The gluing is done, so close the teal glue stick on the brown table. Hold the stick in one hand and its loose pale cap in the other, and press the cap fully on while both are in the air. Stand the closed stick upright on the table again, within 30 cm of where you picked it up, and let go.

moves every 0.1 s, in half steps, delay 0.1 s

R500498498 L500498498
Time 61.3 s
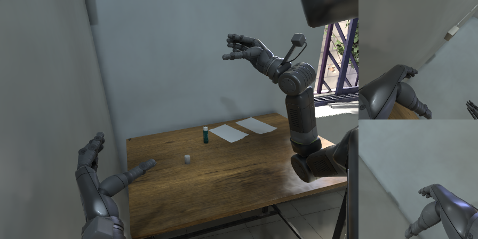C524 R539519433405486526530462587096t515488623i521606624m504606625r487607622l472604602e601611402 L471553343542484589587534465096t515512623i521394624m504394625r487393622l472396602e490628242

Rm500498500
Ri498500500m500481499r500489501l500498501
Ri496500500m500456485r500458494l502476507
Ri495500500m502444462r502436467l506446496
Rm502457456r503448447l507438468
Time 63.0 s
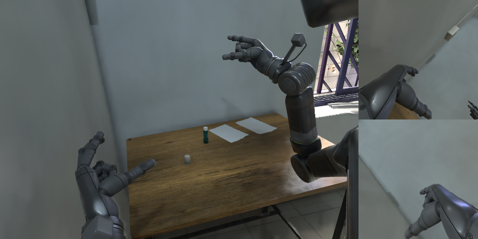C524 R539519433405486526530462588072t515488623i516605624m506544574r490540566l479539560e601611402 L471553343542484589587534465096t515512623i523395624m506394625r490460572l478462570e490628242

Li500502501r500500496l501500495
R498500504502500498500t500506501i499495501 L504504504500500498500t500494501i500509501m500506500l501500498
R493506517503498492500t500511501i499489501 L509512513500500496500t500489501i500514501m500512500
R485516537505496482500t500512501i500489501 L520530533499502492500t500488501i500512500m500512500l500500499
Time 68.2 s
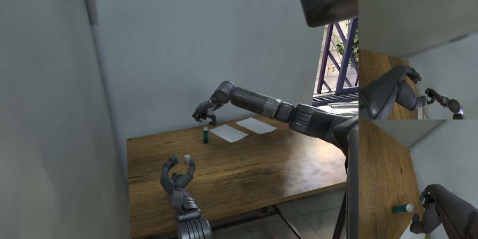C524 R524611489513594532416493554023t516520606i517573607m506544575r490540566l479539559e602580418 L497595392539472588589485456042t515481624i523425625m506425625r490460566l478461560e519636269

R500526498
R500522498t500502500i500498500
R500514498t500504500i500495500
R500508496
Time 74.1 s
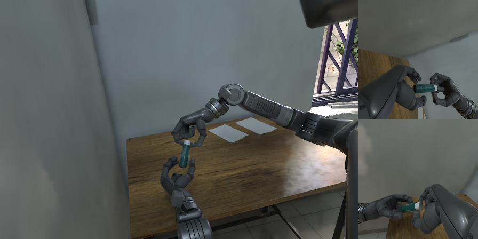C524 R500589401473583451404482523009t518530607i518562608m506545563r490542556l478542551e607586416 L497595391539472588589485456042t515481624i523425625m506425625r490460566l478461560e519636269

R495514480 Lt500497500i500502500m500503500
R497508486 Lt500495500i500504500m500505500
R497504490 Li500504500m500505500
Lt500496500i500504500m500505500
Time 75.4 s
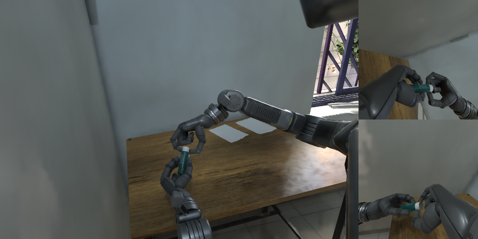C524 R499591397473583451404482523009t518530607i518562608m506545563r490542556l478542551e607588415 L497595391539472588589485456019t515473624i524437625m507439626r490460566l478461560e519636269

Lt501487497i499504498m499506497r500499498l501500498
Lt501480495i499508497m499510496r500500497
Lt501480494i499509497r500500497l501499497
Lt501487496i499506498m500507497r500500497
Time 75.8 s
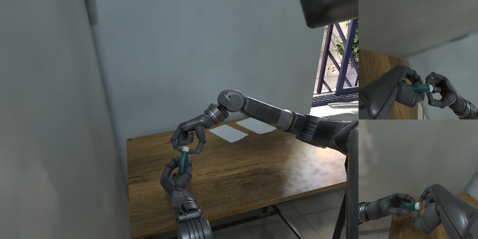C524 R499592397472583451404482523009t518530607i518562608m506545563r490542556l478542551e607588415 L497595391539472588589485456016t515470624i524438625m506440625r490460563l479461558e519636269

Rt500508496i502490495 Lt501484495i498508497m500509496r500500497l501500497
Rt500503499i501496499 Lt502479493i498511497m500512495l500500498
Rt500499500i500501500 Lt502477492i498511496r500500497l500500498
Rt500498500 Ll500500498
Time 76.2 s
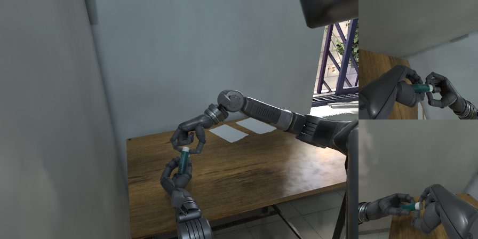C524 R499592397472583451404482523009t518530607i518562608m506545563r490542556l478542551e607588415 L497595391539472588589485456016t515470624i523439625m506441625r490460560l479460555e519636269

Rt500497500i500503500 Lt503474490i498512495m499513493r500499497l500499498
Rt500497501 Lt502477492i499511496m499512494l500499498
Rt499494500i499507500m500500502r500499501l500499501 Ll500499498
Rt499492501i498509500m500499506r500497503l500500503 L500498498r500499499
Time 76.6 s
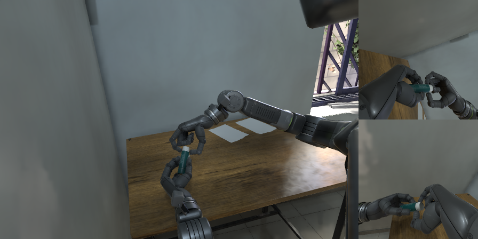C524 R499592397473583451404482523014t517526607i518565608m506545563r490542556l478542551e607588415 L497595391539472588589485456015t515470624i524439625m507441625r490459557l478459552e519636269

Rt499494500i499507499r500498506l500499504
Rt500498499m500500506l501497504
Rm500500506r500500503l501498505 Lr499499499l500499499
Rr500500502
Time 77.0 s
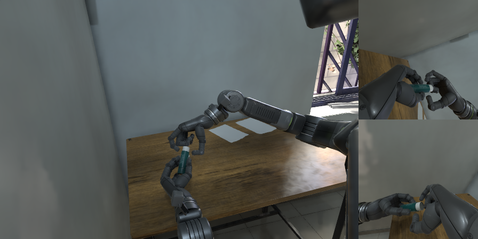C524 R499592397473583451404482523023t517520607i517573608m506544570r490540562l478540556e607588415 L497595391539472588589485456015t515470624i524439625m507441625r490458557l478459551e519636269

Rm500500503r500500502
Rr500500502l500500502
Rm500500501r500500502
R502492504r500500502
R505488512
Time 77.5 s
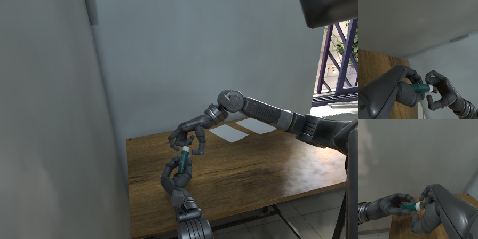C524 R499592397473583451404482523023t517520606i517573608m506544574r490540565l478539560e607588415 L497595391539472588589485456015t515470624i524439625m507441625r490458556l478458551e519636269

R508482529
R509480547502500500500
R509486568510498497500
R508498578520498495500
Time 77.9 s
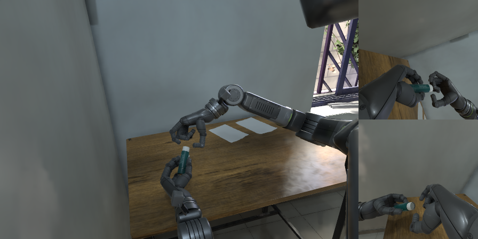C524 R500589405473583452404482523023t517520606i517573608m506544574r490540566l478539560e607587416 L497595391539472588589485456015t515470624i524439625m507441625r490458556l478458551e519636269

R503510574530498494500
R501518568533498492500
R498524558535498489500
R498528552537498489500
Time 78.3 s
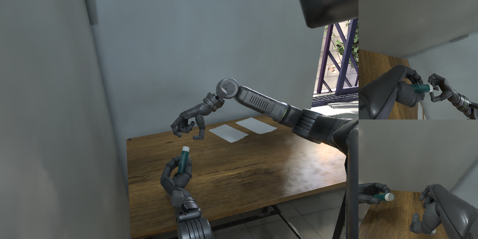C524 R501592421478593469403483518023t517520606i517573608m506544574r490540566l478539560e604584417 L497595392539472588589485456015t515470624i524439625m507441625r490458556l478458551e519636269

R497530548537498491500
R499532544535496491500 Lt503477492i497510497r500499500
R497534542535496491500
R497538540535498491500
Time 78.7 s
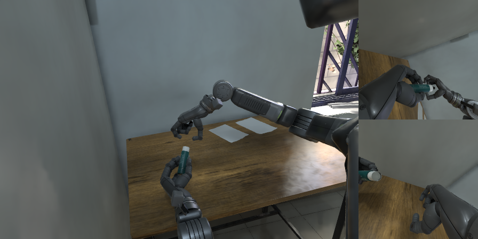C524 R501599432485599493402486511023t517520606i517573608m506544574r490540566l478539560e602584417 L497595391539472588589485456016t516470624i524439625m507441625r490457556l478458551e519636269

R495542538535498491500
R497548536535498491500
R496554534535498491500
R496560534533498492500
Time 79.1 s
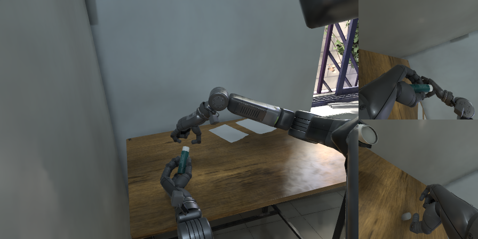C524 R500609442491598517401490506023t517520606i517573608m506544574r490540566l478539560e601585417 L497595391539472588589485456016t516470624i523438625m507441625r490457556l478458551e519636269

R496560526527498492500
R497554518520498495500
R499540508
R500524502504500500500
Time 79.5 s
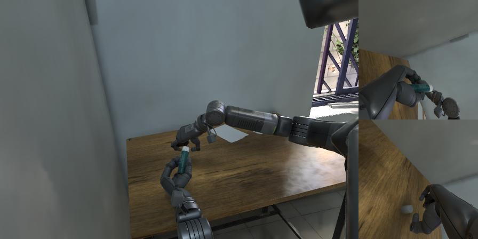C524 R500621448495594534400494504023t517520606i517573608m506544574r490540566l478539560e600588416 L497595392539472588589485456016t516470624i523438625m507441625r490457556l478458551e519636269

R502510498
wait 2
R500496498
Lt501477492
hold
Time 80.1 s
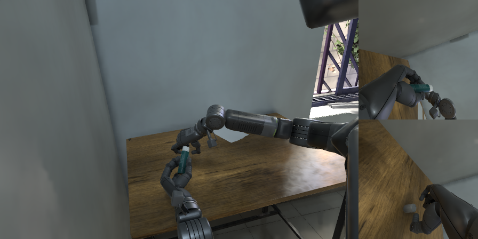C524 R500623448495594534400494504023t517520606i517573608m506544574r490540566l478539560e601590415 L497595391539472588589485456016t516470624i523438625m507441625r490457556l478458551e519636269

hold
R500504498
R498512500
R498522500
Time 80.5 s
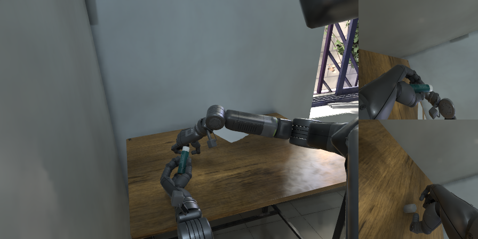C524 R500624448495594534400494504023t517520606i517573608m506544574r490540566l478539560e601590415 L497595391539472588589485456016t516470624i523438625m507441625r490457556l478458551e519636269

R500526500500502502500
R500526498
R502520498t500503500i500497500
R500512498502500500500t500505500i500495500
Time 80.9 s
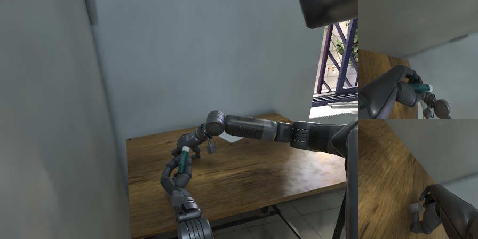C524 R499630449495594534400493504023t517521606i517573608m506544574r490540566l478539560e601592414 L497595392539472588589485456016t516470624i523438625m507441625r490457556l478458551e519636269

R502508498
Rt500503500i500495500
Rt500502500i500495500
Ri500495500
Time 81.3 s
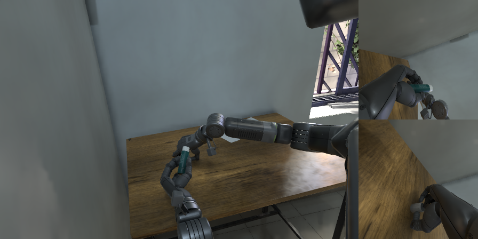C524 R499631449495594535400493504015t517525606i517567608m506544574r490540566l478539560e601593414 L497595391539472588589485456016t516470624i523438625m507441625r490457556l478458551e519636269

R500498498i500495500
Rt500497500i501495500
Ri501495500 Lt500477492i499510497
Rt501504499i501497498
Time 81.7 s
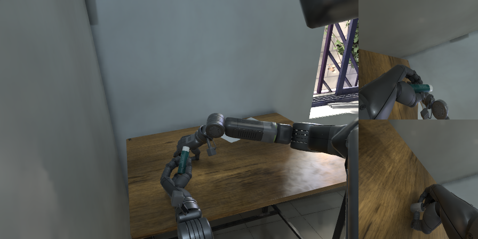C524 R499631449495594535400493504013t517525606i518562608m506544574r490540566l478539560e601593414 L497595391539472588589485456016t516470624i523438625m507441625r490457556l478458551e519636269

Rt501513496i501492495m500500498r500501498l501500498
Rt502519493i503487492m500500497r500500497
Rt502518492i503484491m500500497l501500497
Rt501514494i501486493m500500497r500500497
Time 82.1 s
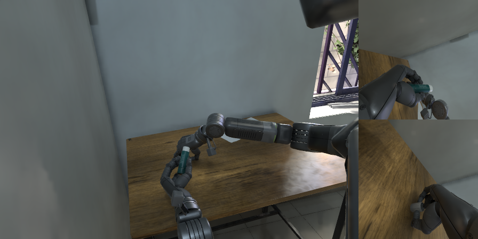C524 R499631449495594535400493504009t517528607i522561608m506544572r490540564l479539558e601593414 L497595391539472588589485456016t515470624i524439625m507441625r490457556l478458551e519636269

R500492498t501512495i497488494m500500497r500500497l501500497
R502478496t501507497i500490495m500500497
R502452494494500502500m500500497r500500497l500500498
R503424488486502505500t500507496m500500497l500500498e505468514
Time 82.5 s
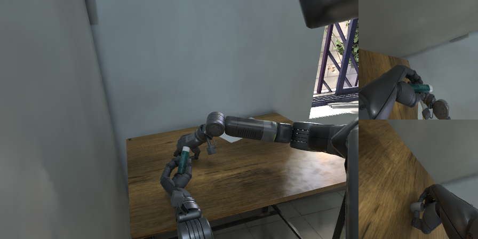C524 R500629448495594534400493504009t518529607i518562608m506544568r490540561l479539555e601592414 L497595392539472588589485456016t515470624i524439625m507441625r490457556l478458551e519636269

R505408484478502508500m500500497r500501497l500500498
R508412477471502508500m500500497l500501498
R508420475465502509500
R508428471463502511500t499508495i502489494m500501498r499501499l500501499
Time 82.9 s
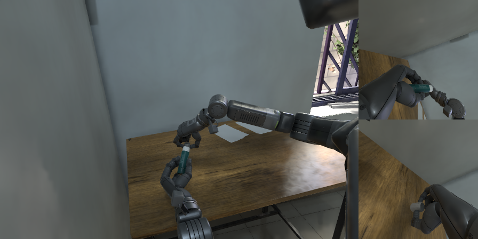C524 R501613444491598518401489507009t518529607i518562608m506544564r490541558l479540553e602586417 L497595391539472588589485456016t515470624i524439625m507441625r490457556l478458551e519636269

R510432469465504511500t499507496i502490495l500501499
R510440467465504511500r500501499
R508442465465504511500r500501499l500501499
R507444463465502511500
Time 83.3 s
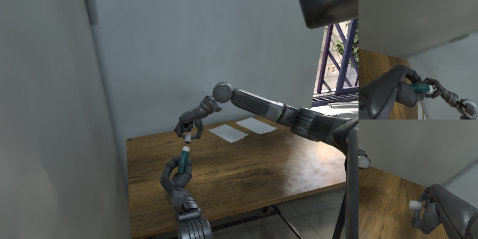C524 R502600437483598493402484513009t517529607i518562608m506545563r490542557l478541552e603583417 L497595391539472588589485456016t515470624i524439625m507441625r490457556l478458551e519636269

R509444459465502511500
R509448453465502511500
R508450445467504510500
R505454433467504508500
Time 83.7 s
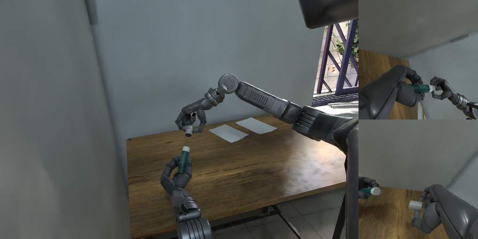C524 R503589428475592470404481520009t517529607i518562608m506545563r490542556l478542551e605582418 L497595391539472588589485456016t515470624i524439625m507441625r490457556l478458551e519636269

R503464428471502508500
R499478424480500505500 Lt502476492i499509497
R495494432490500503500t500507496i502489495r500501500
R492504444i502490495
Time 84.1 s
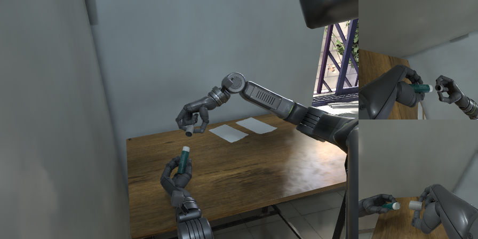C524 R503583413471584455405480524009t517529607i518562608m506545563r490542556l478542551e608583417 L497595391539472588589485456015t515470624i524439625m507441625r490457556l478458551e519636269

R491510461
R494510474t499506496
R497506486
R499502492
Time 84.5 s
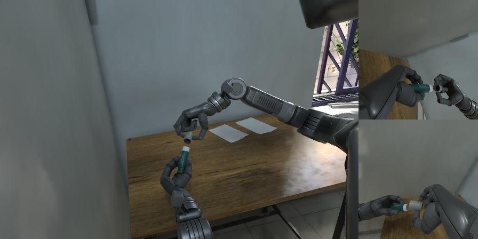C524 R502585406471584454405480525009t517530607i518562608m506545563r490543556l478542551e609584416 L497595391539472588589485456015t515470624i524439625m507440625r490457556l478458551e519636269

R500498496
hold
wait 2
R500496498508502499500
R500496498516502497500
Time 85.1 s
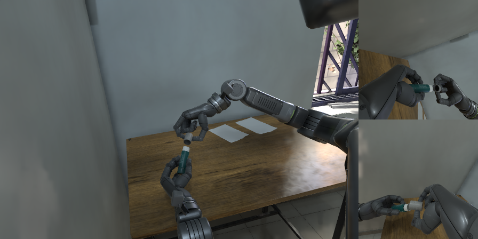C524 R502585406471584454405480525009t517530607i518562608m506545563r490543556l478542551e609584416 L497595391539472588589485456015t515470624i524439625m507440625r490457556l478458551e519636269

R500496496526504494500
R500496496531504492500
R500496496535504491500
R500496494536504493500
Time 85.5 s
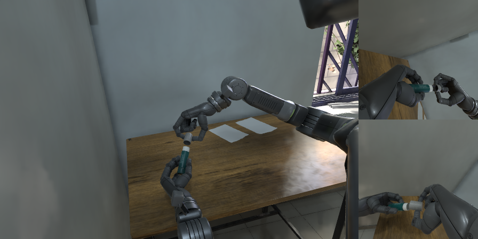C524 R502585407473591468405480524009t517530607i518562608m506545563r490543556l478542551e607582417 L497595391539472588589485456015t515470624i524439625m507440625r490457556l478458551e519636269

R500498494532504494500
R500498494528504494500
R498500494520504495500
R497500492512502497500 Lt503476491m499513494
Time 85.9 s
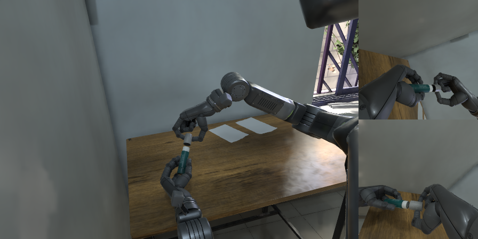C524 R502586407477597490405479522009t517530607i518562608m506545563r490543556l478542551e604580418 L497595391539472588589485456015t515470624i524439625m507440625r490457556l478458551e519636269

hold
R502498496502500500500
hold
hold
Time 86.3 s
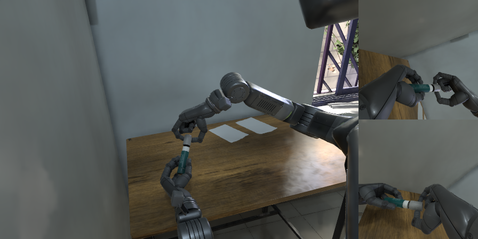C524 R501586406478597496405479522009t517530607i518562608m506545563r490543556l478542551e603580418 L497595391539472588589485456015t516470624i524438625m507440625r490457556l478458551e519636269

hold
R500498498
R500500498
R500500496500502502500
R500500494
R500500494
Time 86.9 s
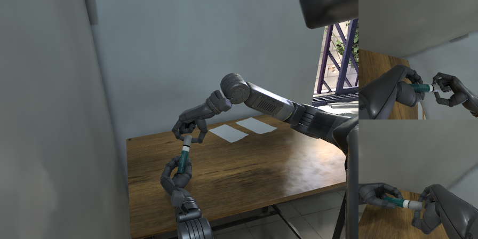C524 R501586406477597496405479522009t517530607i518562608m506545563r490543556l478542551e603580418 L497595392539472588589485456015t516470624i524438625m507440625r490457556l478458551e519636269

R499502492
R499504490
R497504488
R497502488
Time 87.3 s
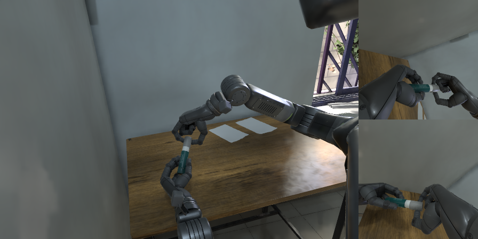C524 R501587405477597496405478523009t517530607i518562608m506545563r490543556l478542551e604581418 L497595391539472588589485456015t516470624i524438625m507440625r490457556l478458551e519636269

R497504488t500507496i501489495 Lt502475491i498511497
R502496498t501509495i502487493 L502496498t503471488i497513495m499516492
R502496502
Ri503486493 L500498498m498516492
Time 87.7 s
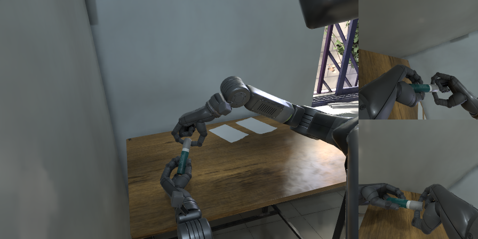C524 R501588405477597496405479523008t517530606i518562608m506545563r490543556l478542551e603581418 L497595391539472588589485456015t516470624i524438625m508441625r490457556l478458551e519636269

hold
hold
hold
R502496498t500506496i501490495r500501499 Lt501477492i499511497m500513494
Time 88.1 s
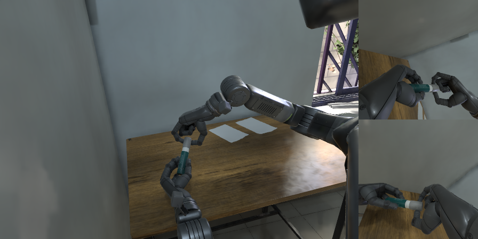C524 R501588405477597496405479523008t517530607i519562608m506545563r490543556l478542551e603581418 L497595391539472588588485456015t516469624i523438625m506441625r490457556l478458551e519636269

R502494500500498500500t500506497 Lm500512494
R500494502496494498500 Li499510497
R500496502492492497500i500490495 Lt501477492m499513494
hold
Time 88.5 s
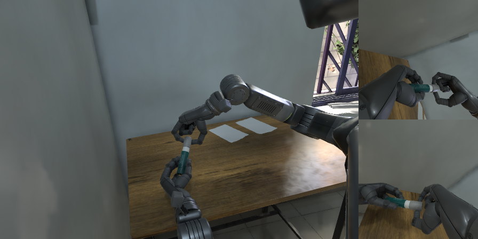C524 R501587406478597494404480521009t517530607i520562608m506545563r490544556l478542551e603581418 L497595391539472588589485456015t516470624i524438626m506441625r490457556l478458551e519636269

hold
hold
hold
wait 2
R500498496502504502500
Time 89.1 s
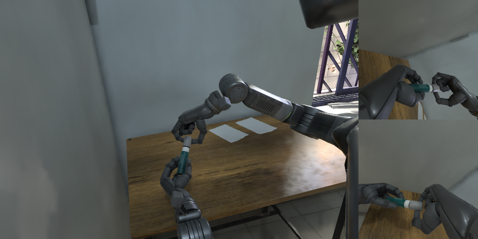C524 R501587406479597491404481520009t517530607i518562608m506545563r490544556l478542551e603581418 L497595391539472588589485456015t516470624i524438626m506441625r490457556l478458551e519636269

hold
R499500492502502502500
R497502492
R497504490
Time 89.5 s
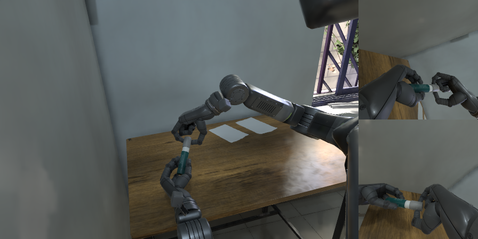C524 R501587405478597493404479521009t517530607i518562608m506545563r490544556l478542551e603581418 L497595391539472588589485456015t516470624i524438626m506441625r490457556l478458551e519636269

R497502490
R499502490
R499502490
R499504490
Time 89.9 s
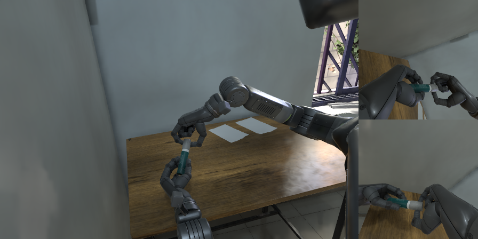C524 R501589404477597493404479521009t517530607i518562608m506545563r490544556l478542551e603582418 L497595391539472588589485456015t516470624i524438626m506441625r490457556l478458551e519636269

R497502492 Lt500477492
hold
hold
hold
